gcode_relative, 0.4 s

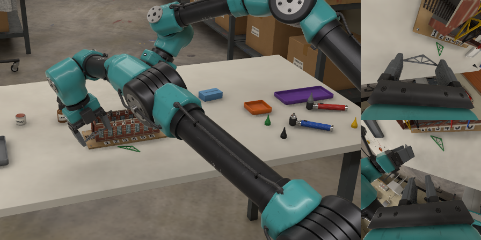R 760 -21 188, 4 61 -79, -33 -74 -59, 22. L 818 116 76, -15 -33 -93, -18 -92 36, 75. Camera -307 872 784, 64 -62 -45, -69 -72 1

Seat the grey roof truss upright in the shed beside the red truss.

T2 G91 G1 X-22.7 Y-31.4 Z19.3 A-14.9 B-12.3 C-25.5 S71.2
